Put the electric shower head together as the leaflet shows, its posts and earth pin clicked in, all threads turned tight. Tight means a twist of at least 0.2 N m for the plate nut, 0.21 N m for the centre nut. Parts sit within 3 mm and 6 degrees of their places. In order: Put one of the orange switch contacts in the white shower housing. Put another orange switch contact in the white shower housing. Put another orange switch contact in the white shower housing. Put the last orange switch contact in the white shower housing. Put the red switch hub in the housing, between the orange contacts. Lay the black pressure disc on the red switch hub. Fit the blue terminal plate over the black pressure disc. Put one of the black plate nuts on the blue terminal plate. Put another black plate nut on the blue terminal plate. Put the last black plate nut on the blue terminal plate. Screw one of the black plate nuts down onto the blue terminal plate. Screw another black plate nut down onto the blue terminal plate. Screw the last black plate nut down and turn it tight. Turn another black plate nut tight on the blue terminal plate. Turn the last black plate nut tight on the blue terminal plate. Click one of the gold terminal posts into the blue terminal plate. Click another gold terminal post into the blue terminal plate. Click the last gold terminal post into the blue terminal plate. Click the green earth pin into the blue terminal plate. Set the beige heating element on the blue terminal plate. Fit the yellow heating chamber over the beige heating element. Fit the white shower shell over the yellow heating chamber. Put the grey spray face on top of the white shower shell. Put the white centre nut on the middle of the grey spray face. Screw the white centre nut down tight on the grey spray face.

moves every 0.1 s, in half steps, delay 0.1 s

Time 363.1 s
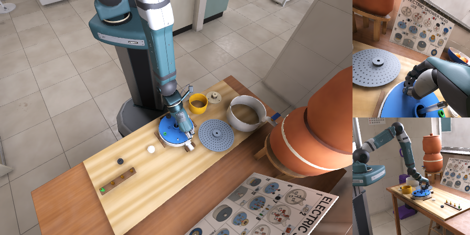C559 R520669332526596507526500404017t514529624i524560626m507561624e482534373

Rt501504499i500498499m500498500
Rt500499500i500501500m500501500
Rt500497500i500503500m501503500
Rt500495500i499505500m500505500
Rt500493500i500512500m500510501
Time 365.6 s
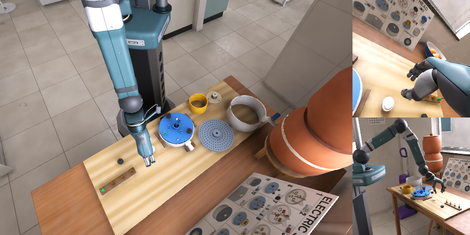C559 R471663301500600498521498402034t515522624i524572626m507571625e452530363

R377506496500502517500
R397512499500502514500
R432520501500500511500
R463526502
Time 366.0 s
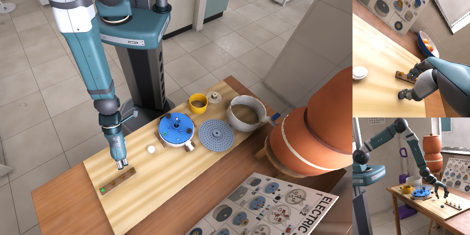C559 R448665300489599497520500402034t515522624i524572626m507571625e442531361

R484520501
hold
hold
hold
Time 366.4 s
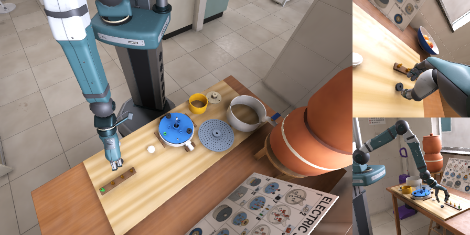C559 R445668300487599497520500402034t515522624i524572626m507571625e441533360

hold
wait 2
R500516500
R499532501
R499538501
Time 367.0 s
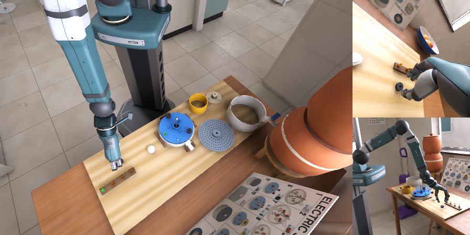C559 R445670300487599498520500402034t515522624i524572626m507571625e441536359

R500536500
R500530500
R500524500
R500514500
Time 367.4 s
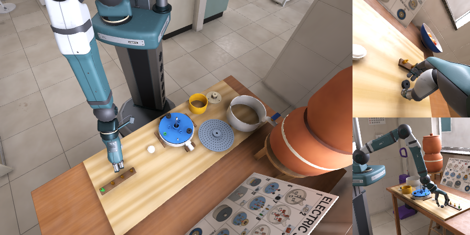C559 R445677300487599497520500402034t515522624i524572626m507571625e441542356

hold
hold
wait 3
Rt500504500i500495500m500495500
hold
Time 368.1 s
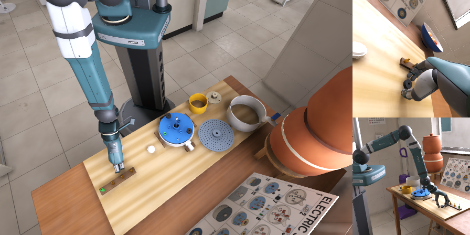C559 R445678300487599497520500402034t515522624i523571626m507571625e441542356

Rt500504500i500494500m500495500
Rt500504500i500494500m500495500
Rt500504500i500494500m500495500
Rt500504500i500493499m500495500
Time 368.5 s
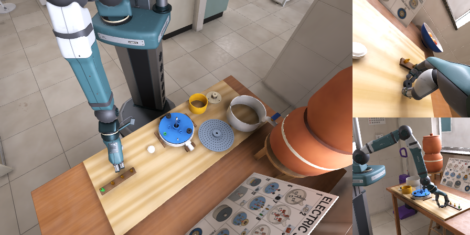C559 R445678300487599497520499402023t515527624i524566626m507564626e441542356

Rt500499500i500493499m500499499
hold
Rt500507498i500497499m500497498
Rt501515496i499496498m499494498
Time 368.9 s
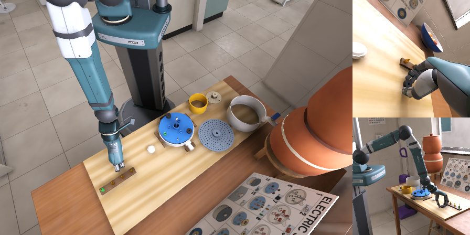C559 R445678300487599497520500402020t515526624i524561626m507562625e441542356

Rt502518495i499494498m499492498
hold
R506490503500498500500i499493498m500492497
R515468507500496500500t501514496
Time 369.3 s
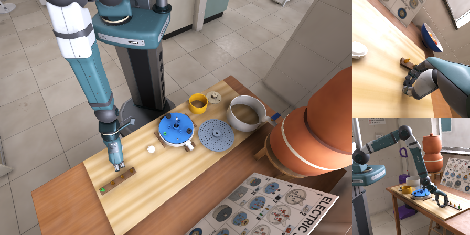C559 R445678300487599497520500402016t515530624i524561625m506561625e441541356

R541446514500490500500
R572432526500484500500
R594434535500478500500
R608446541500476500500
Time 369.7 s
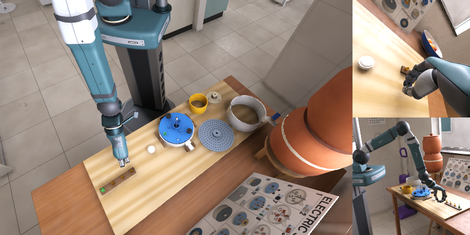C559 R456667304487599496528499404017t515530624i524561625m506561625e449530363

R616466544503474500500
R622486544503472500500
R625498544500472500500
R626500545499472499500
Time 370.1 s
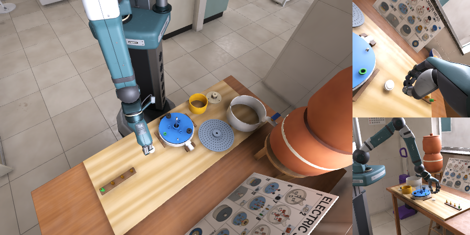C559 R479661313488599494547500412016t515530624i524561625m506561625e461525369

R616504544500474500500
R602512538501478499500
R580518529501482499500
R556518521500488500500
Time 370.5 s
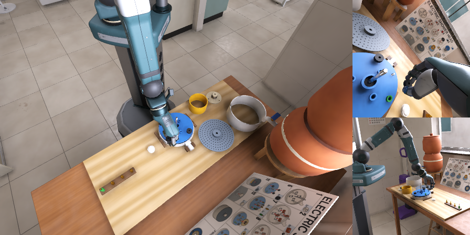C559 R501662321489599492562500421016t515530624i524561625m506561625e473527372

R532512513
R515506507499498499500
hold
R501500501500500500500
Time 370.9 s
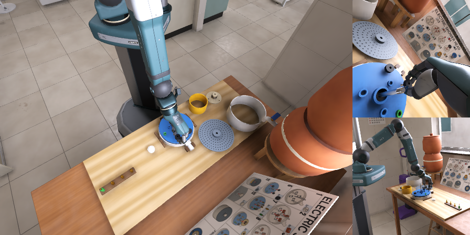C559 R507665323490599491565500424016t515530624i524561625m506561625e475529372

hold
hold
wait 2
R500512497
R500524497
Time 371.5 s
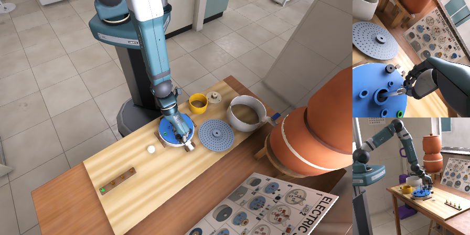C559 R507665323490599491565500424016t515530624i524561625m506561625e476530372

R500524497
R500518500t502514496m500491496
hold
hold
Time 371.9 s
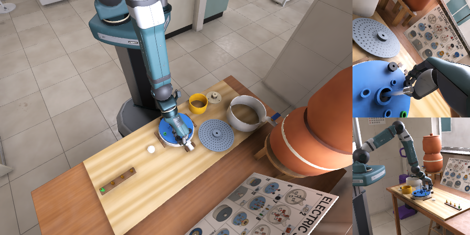C559 R507669323490599491565500424016t516528624i524560625m507560624e477533371

hold
R501504499
R500506497501504499500
R497506497509522489500m499494498
R496504496516540476500
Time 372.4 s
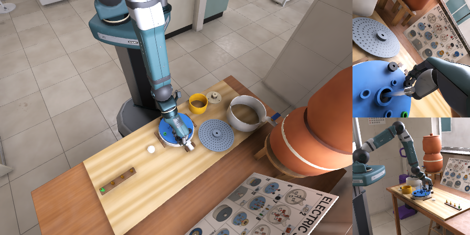C559 R507669322493600494560500420016t516528624i524560625m507559624e476533370

R494504497518550469500
R494506497516554465500
R493506498514552465500
R493506498511548465500
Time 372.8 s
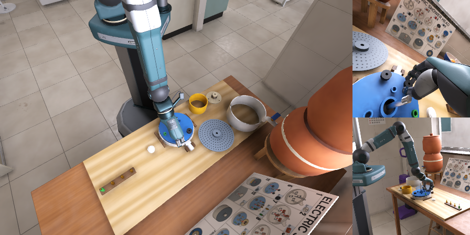C559 R507669322517599504528499404016t515528624i524560625m506559624e475534369

R496506498506532478500
R499504499502512490500
hold
hold
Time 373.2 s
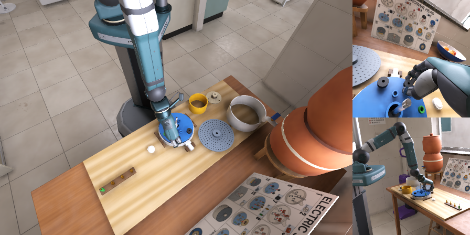C559 R506669322527596503514500401016t515528624i524560625m506559624e474535368

Rt502512497i499496499m500496498
Rt501504499i500499499m500499499
R503504500t500499500i500501500m500501500
Rt500497500i500503500m500503501
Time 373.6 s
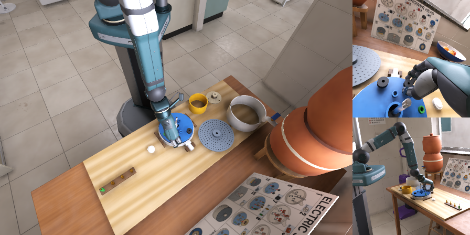C559 R506669322527596503514500401018t515526624i524560625m506560623e474535368

Rt500496500i500505500m500505501
Rt500494500i500510500m500512502
Rm500512501
Rt500495500m500506500
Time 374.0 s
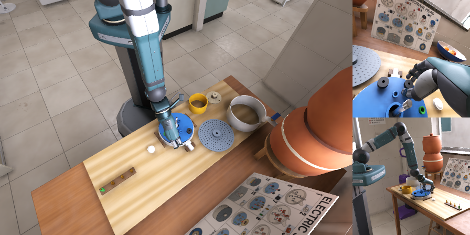C559 R507670322527596503514500401032t515522624i524569625m506570625e474535368

Rt500496500m500501500
Rt500496500
hold
Rt499497501
Rt499498501
R500498500500498503500t499490500i500508500m500508500
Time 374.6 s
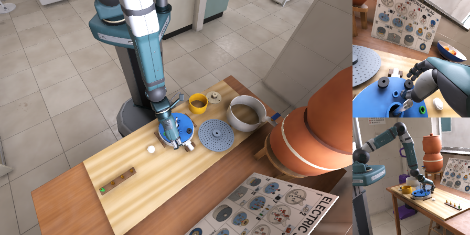C559 R507670322527596504514500401037t515519624i524571625m506571625e474535368

R501486499498486513500t499475499i500520500m500520500
R503470494497468525500t500465496i500530500m500530500
R507462493495442544500t501477498m500526500
R510464493496422556500t501488498i499512499
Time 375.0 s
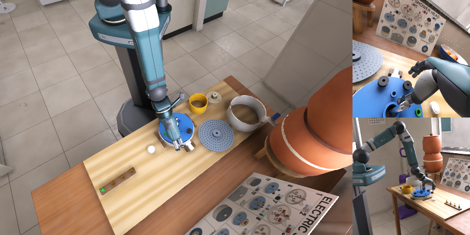C559 R507666322513599505530501405090t515491623i524597626m506596626e474530371

R512466492494410561500t500499500i500505499
R509470492496404559500t500502501i500503499
R507476493497400555500
R506482494499398551500
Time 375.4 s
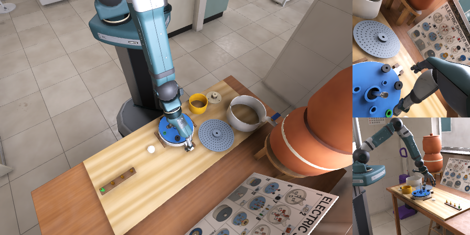C559 R507659320470595495579522442096t515487623i524604625m506606625e475526375

R503488494502398548500
R499494493503398544500
R495498491506398538500
R493498490508396534500
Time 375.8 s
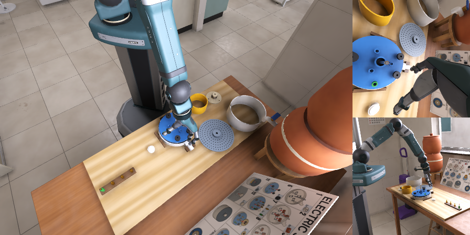C559 R506657317454582465586551508096t515488623i524602626m506606625e478528375

R493500490511396531500
R492500488512400527500
R490500487514412520500
R489500488514426514500
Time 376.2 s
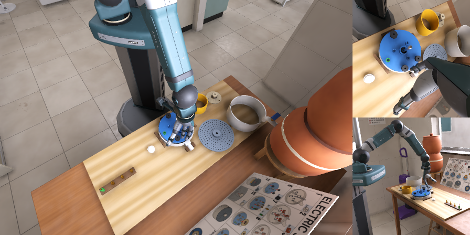C559 R506656314472577443546563563096t515488623i524602626m506606625e479531373

R492500491511446509500
R496498493507464504500
R499498496503482503500
R499500499
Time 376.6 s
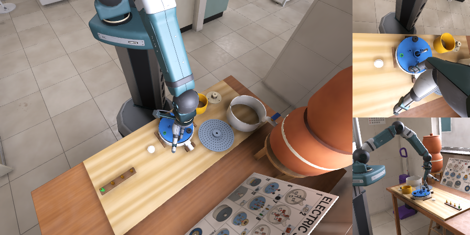C559 R505656312488580441516560578096t515488623i524602626m506606625e478533372

hold
hold
hold
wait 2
R497514503
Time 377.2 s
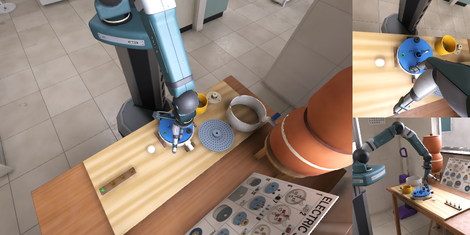C559 R505656312488580441515560578096t515488623i524602626m506606625e478533371

R493526504500508500500
R481522507500548500500
R471516511500592500500i500505498m501505500
R469516516500616500500i501508498m502508500
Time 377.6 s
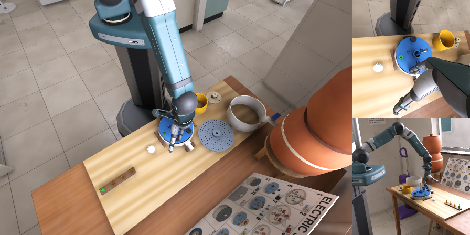C559 R502658314470580448540560569096t515488623i523599626m505600625e478534370

R471516522499620499500i501509497m502509500
R477516528499620499500i501510497m502510500
R482518531500620500500i501510496m502510499
R491516534501620501500i501511496m502511499
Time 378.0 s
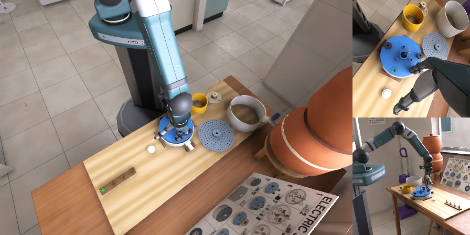C559 R496658321441580488579560514096t515488623i524601626m506601626e476533370

R498518535503620500500i501512496m502512499
R506518536503620500500i501513495m502513498
R513518534503620500500i500514495m501514498
R521518530504620502500i500514495m501515498
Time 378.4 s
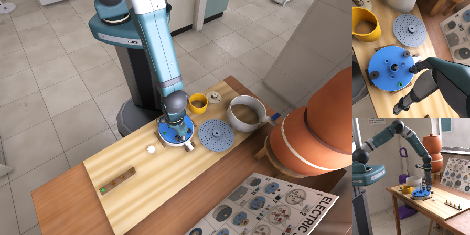C559 R498658329454581536563558448096t515488623i524602626m506602626e474530371

R526516522507620502500i500515494m501516497
R531516515507620502500m502517497
R535516508507620502500i501515494m502517497
R535518502507620502500m502517497
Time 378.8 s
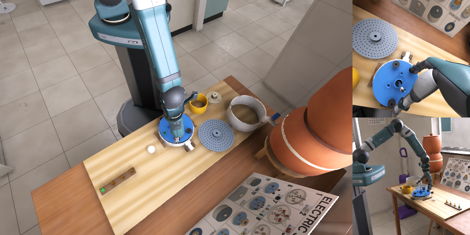C559 R506658333500581558502558419096t515488623i524606624m506604625e475529372

R534518495507620502500m503517497
R533520488506618503500m503517497
R529522481504620502500
R525522477504620502500i501508496
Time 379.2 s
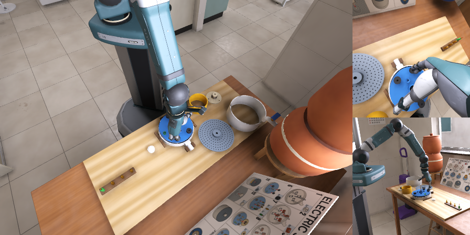C559 R514657330546580539441560446096t515488623i524609623m505605625e476528373

R518522472504618502500i501507496m504517496
R511522468503618500500i501506497m504517496
R504522469500612500500i500505497
R502522479500572500500i500505498m504518496
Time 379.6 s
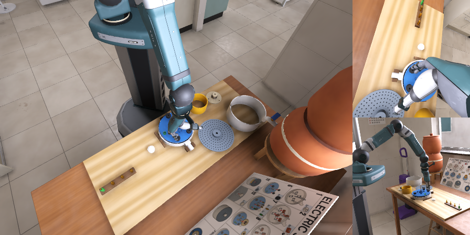C559 R516657322559580493420560510096t515488623i525609623m506605625e478530373

R500522492499528499500i500504498
R501520499
Ri499502499m504518496
Ri499501500
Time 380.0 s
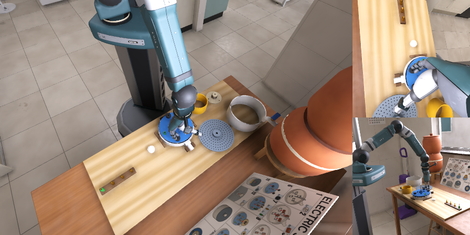C559 R516657321558581487422559520096t515488623i525610622m507606625e479531373

R501508499i498500500m503518496
R501496501497492497500i498499500
R503494511497452497500i499498501
R499500525497408497500i500497501m502513496
R494504534497384497500m500507497
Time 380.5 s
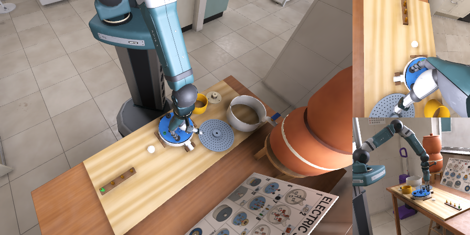C559 R517656323559580500420559503096t515488623i523609623m509616624e478529374

R489504532499380499500i501498501m500504499
R482504528499380499500m500502499
R475504523499378499500m500501500
R470504518499378499500m500499500
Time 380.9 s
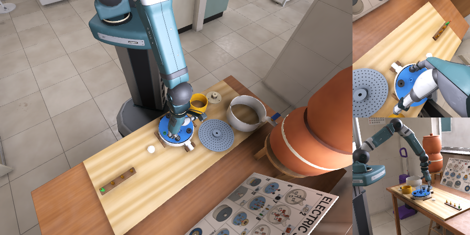C559 R513656331540580545446560441096t515488623i524607624m507615624e476528374

R469502511500380500500m500499500
R467502503500380500500m500498500
R466502496500380500500m500498500
R466502491500380500500m500497501
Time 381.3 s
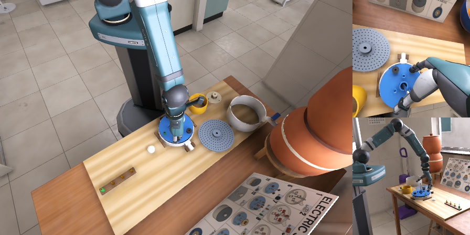C559 R505656334492580560511560421096t515488623i524606624m507612624e474528372

R469500485500380500500m500496501
R474500478500380500500
R479500473500382500500m499497500
R487500469500382500500
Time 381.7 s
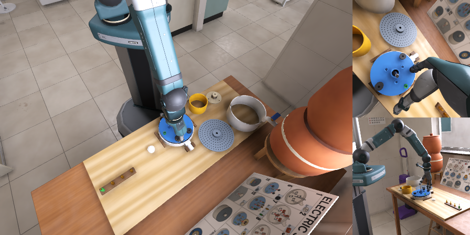C559 R497657329449580532568560457096t515488623i524606624m507608625e474530371

R494500467500382500500
R501500466500380500500
R508500468500380500500
R513500471500382500500
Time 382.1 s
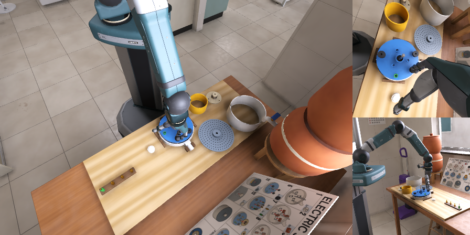C559 R496657320443580482576560523096t515488623i524606624m506606625e476532371

R520500475500382500500
R526500478500380500500
R529502484500388500500
R520514492500430500500
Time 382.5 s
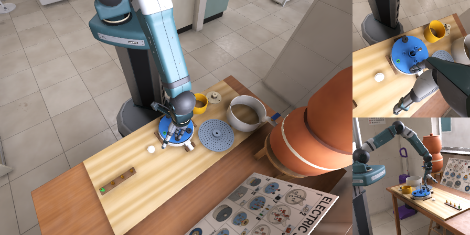C559 R502657313476580445532560573096t515488623i524606624m506606625e478533371

R504526499500482500500
R487522504500544500500
R474520508500592500500m501503500
R470518515497616500500i500503499m501505500
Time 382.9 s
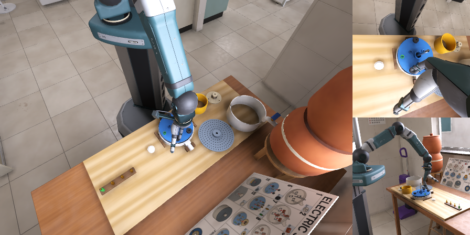C559 R502658314475580446532560573096t515488623i524603625m505603625e478534370

R473518521497620500500i499504498m501506500
R475518526497622500500i499505498
R481520529499622499500i499506498m502507500
R488518531500622500500i499507497m502509500
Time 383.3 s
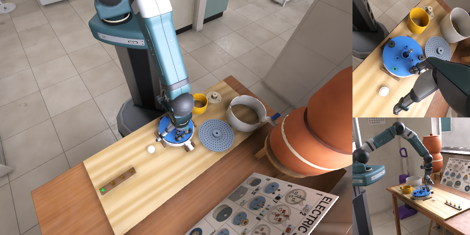C559 R497658320442580482576560523096t515488623i524602626m506602625e476533370

R495518535500622500500i499508497
R502518534503622500500m501510500
R511518531504622502500i498509497
R516518529504622502500i498509496m501512499
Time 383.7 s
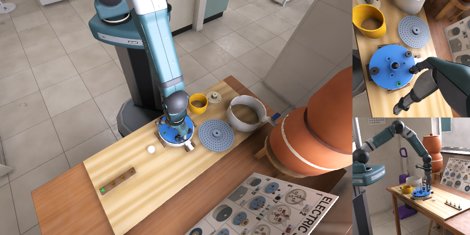C559 R498658328450581531568559456096t515488623i524603625m507602626e475531371

R522518526506622500500i498510496m501513498
R526518519507622502500m501514498
R531518512507622502500i499510497m502515498
R534518504507622502500m502515498
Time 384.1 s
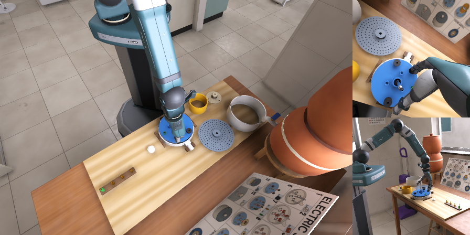C559 R505658333493582557512558419096t515488623i523605625m506602626e475529372

R533520497507622502500m503516497
R531520489507622502500m503517497
R527520482507622502500i501507497
R523520475507620502500m503518496
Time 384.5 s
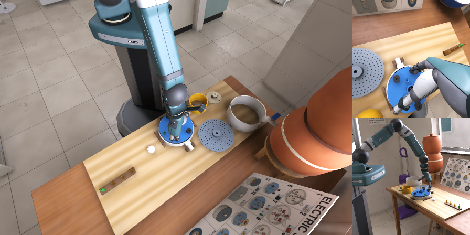C559 R513658331541580543447560440096t515488623i523607624m505603626e476529373

R518522472504620502500i501506497m504518496
R511522471503620500500i501505498m504518496
R505522470501612501500
R500522480500574500500i501504498m503518496
